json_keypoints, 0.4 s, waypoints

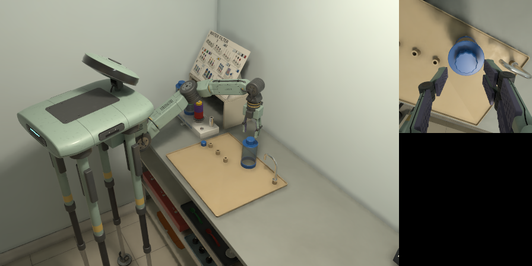R 626 -406 218, 0 0 -100, 17 -98 0, 57. Base. Camera -617 -1264 1243, 59 57 -57, 70 -72 0
{"arm": {"points": [626.2, -406.0, 338.1, 619.2, -368.0, 218.2, 632.6, -443.6, 218.0]}, "base": [0.0, 0.0, 0.000]}

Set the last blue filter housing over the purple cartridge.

{"arm": {"points": [629.8, -405.8, 293.2, 622.7, -367.9, 173.3, 636.1, -443.5, 173.2]}, "base": [-0.1, -0.1, 0.000]}
